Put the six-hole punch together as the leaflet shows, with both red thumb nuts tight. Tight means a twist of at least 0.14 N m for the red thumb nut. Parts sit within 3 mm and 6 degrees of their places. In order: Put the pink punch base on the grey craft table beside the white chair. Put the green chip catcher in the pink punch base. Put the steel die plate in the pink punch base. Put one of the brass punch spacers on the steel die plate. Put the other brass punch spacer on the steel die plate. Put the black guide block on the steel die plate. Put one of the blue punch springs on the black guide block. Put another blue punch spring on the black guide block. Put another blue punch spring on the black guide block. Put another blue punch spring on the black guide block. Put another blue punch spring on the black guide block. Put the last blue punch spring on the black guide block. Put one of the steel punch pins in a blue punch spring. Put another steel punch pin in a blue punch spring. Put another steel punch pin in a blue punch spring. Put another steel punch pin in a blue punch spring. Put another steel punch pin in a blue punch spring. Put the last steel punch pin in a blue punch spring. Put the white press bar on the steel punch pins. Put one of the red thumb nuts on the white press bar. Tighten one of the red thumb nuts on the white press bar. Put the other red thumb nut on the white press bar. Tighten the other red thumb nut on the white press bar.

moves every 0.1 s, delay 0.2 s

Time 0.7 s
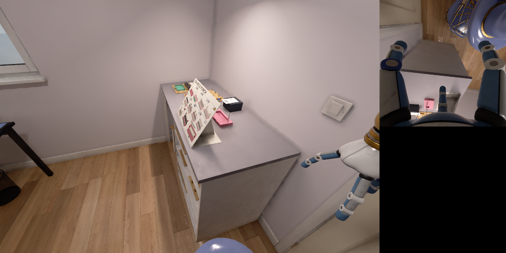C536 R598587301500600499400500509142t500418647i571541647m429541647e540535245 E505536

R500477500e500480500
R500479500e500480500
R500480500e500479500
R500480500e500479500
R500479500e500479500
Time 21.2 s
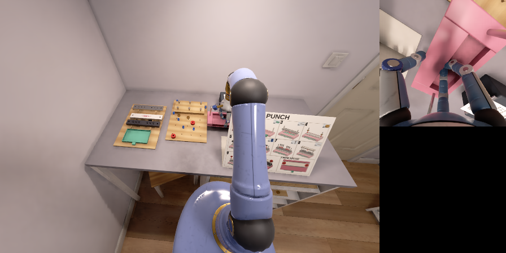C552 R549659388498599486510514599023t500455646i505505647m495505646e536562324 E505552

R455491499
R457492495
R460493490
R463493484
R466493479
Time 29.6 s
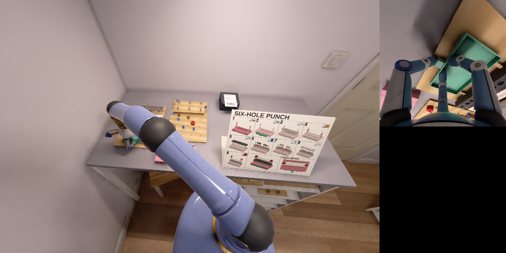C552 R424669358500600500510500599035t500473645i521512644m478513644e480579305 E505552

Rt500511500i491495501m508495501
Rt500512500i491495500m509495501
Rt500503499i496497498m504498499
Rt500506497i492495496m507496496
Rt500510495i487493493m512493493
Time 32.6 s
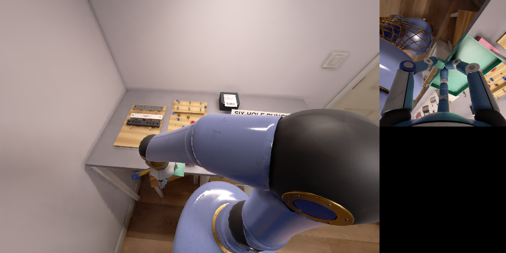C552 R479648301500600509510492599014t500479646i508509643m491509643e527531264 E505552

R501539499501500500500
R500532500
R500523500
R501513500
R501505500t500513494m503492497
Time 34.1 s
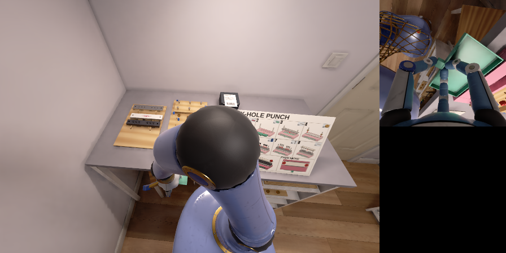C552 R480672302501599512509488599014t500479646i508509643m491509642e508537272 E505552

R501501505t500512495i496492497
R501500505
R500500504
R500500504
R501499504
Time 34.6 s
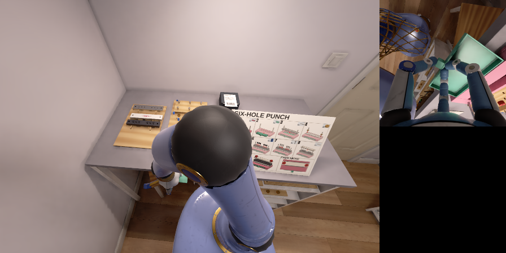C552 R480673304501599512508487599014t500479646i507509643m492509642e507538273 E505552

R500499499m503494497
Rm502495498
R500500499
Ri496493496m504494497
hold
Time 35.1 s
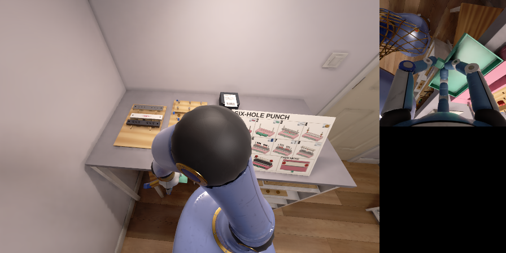C552 R480673304501599513509487599013t500478646i507508643m492508642e507538273 E505552

hold
R501500500
R501501500
R501501500499500500500
R500501501498500500500
R500499502497500501500
R500497502496500501500
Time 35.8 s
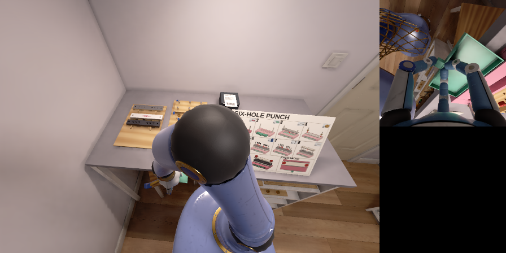C552 R480673304501599511508489599013t500478646i507508642m493508642e507538274 E505552

R501495503494500500500
R500495503494500500500
R500496502496500501500
hold
hold
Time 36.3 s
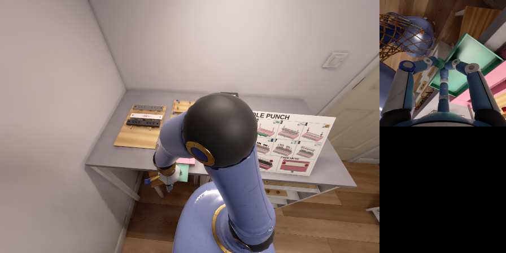C552 R480671305500600503509497600013t500478646i507508642m493508642e511538279 E505552

hold
R500497508497500500500
R501495516495500500500
R502496522496500500500
R502498523497500500500
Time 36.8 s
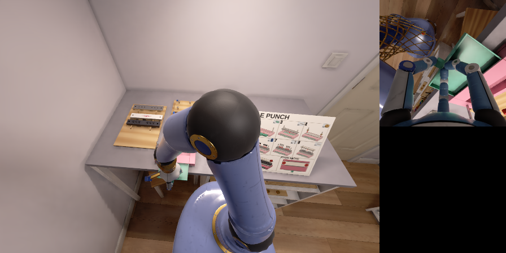C552 R481670308500600499509501600013t500478646i507508642m493508642e512538282 E505552

R502499521
R502499518
R502499510
hold
hold
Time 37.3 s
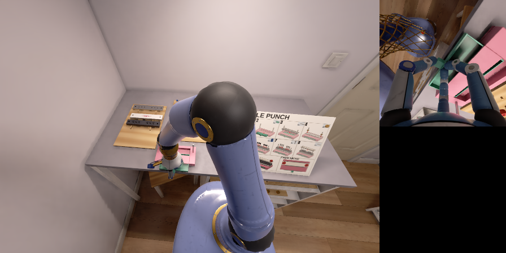C552 R482670318500600496509504600013t500478646i507508642m493508642e513540288 E505552

hold
Rt500507497i498496498m502497498
Rt500499500i499500500m501500500
Ri501500500m499500500
Rt500499500i502501500m498501500
R500500500t500498500i502501500m497501500
Rt500498500i503501500m497501500
Rt500492500i513505502m488505503
Ri515506503m486505504
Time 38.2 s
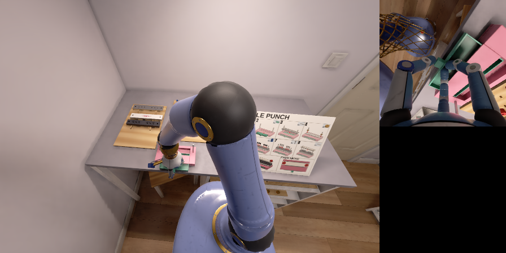C552 R482670318500600496509504600019t500475647i509510643m490510642e513540287 E505552

Rt500496500i514505503m487505504
Rt500499500i511503503m490503503
Ri509503503m491503503
Ri509503502m491503502
R500500499504500500500i508503502m491503502
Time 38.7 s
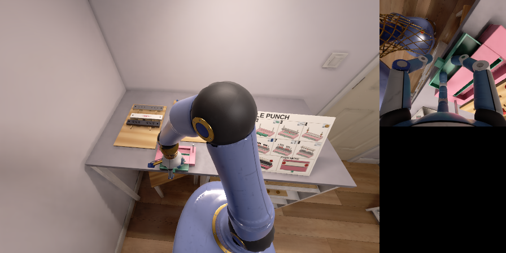C552 R482669318500600497509503600041t500468647i524514645m477514645e513539287 E505552

R501498498513500499500i508503502m492503502
R501496497520500498500m494503502
R500494495523500498500i499500500m499501500e488494459
R499493495524500498500i496499499m503499499e485497455
R499494496522500498500m504498499
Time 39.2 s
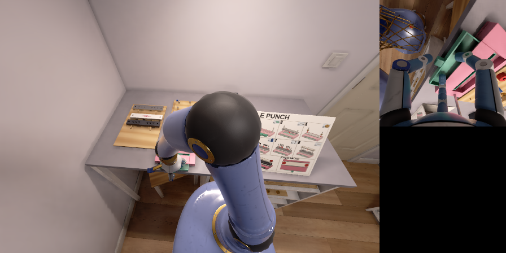C552 R482668318502598521509478597053t500468647i532517647m468517648e510537275 E505552

R499494499519500499500
R500496505511500500500i499499500
R500498511m501500500
R501500514
R501500514
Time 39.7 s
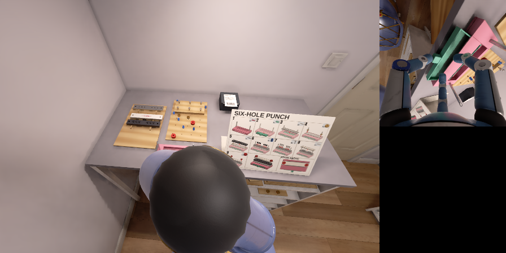C552 R482665320503589545508455589048t500468647i528516647m472516647e502538259 E505552

R501500513
R501500512
R501500507
hold
hold
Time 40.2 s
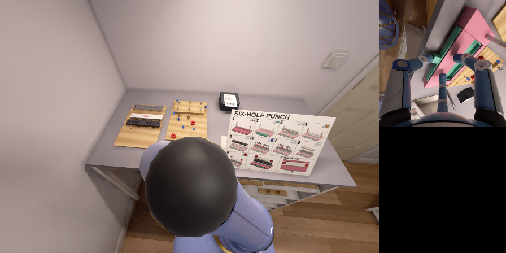C552 R483666326504589545508455589048t500468647i528516647m472516647e501539262 E505552

hold
R500492497t500497500i503502500m497502500
R500484495t500491500i507504500m493504500
R502479503499500500500t500486500i512507500m488507500
R503479517497500500500t500485500i513508500m487507500
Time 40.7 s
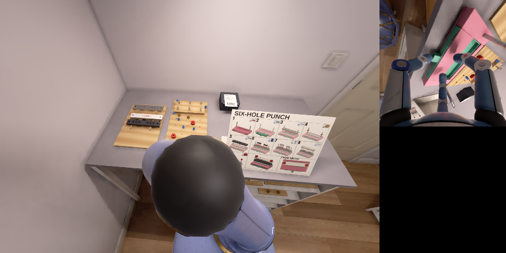C552 R483662325504589545508455589054t500464647i531517647m469518647e506537262 E505552

R507485537494500500500
R512493553492500500500i505503500
R514497561491500501500t500499500
R514498563491499501500
R515498563492499501500
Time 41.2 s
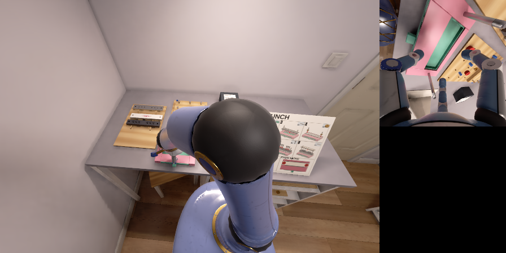C552 R487656345503594535508465593083t500450647i543525647m457524647e514536278 E505552

R515498562492500501500
R515497561492500501500
R514497561492500501500
R514498561492500501500
R514499560492499501500
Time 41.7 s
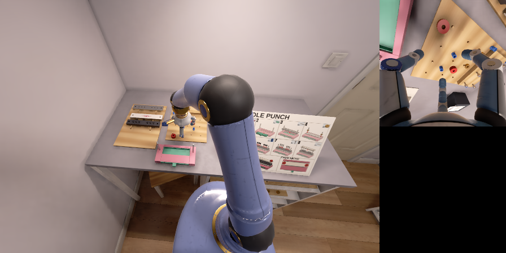C552 R495655378502598519509481598083t500450647i543525647m457525647e517547304 E505552

R513498557493499501500
R512498555494500501500
R510498546495500501500
R508499537496500501500
R505499527497500501500
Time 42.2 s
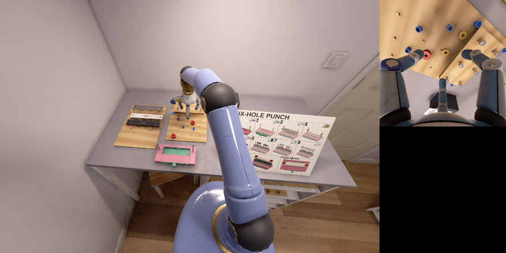C552 R502654408500600503508497600083t500450647i543525647m457525647e521571327 E505552

R503500519
R502500510500500499500
hold
hold
hold
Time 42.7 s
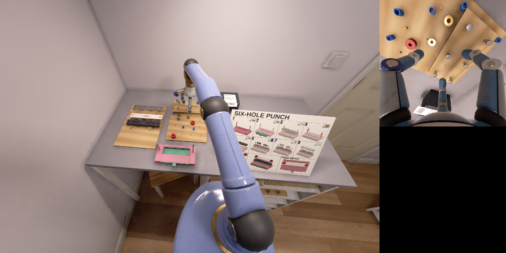C552 R504654415500600500509500600083t500450647i543525647m457525647e521587336 E505552

hold
B500504500
B501511500
B502519499
B502527499
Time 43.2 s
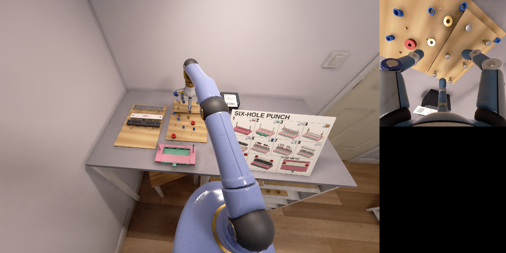C552 R503653415500600500509500600083t500450647i543525647m457525647e521587336 E505552

B502534499
B502539499
B503545499
B504549499
B504552498
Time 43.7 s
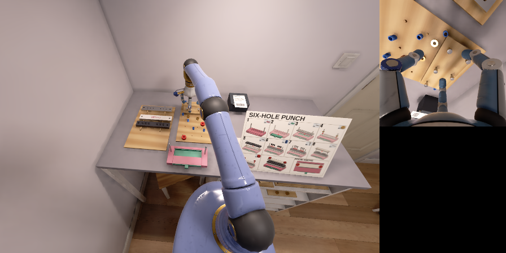C552 R504653415500600500509500600083t500450647i543525647m457525647e521587336 E505552

B503552498
B503553498
B504551499
B504549499
B503544499
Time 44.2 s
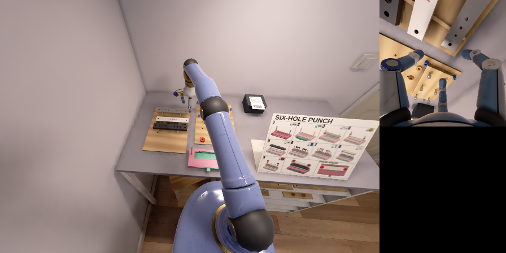C552 R504653415501600500509500600083t500450647i543525647m457525647e521587336 E505552

B502540499
B502534499
B502527499
B502520499
B501511500
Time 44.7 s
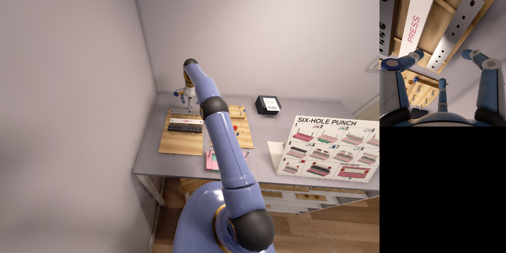C552 R504654415501600500509500600083t500450647i543525647m457525647e521587335 E505552

hold
hold
hold
hold
hold
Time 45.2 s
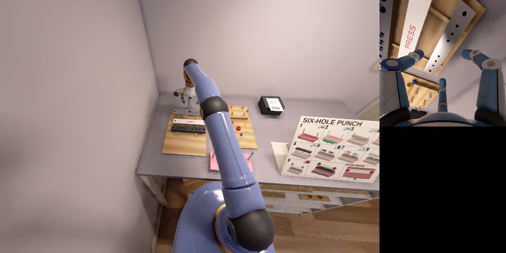C552 R504654415500600500509500600083t500450647i543525647m457525647e521587335 E505552

hold
R496505500
R493511500
R494513500
R497510500
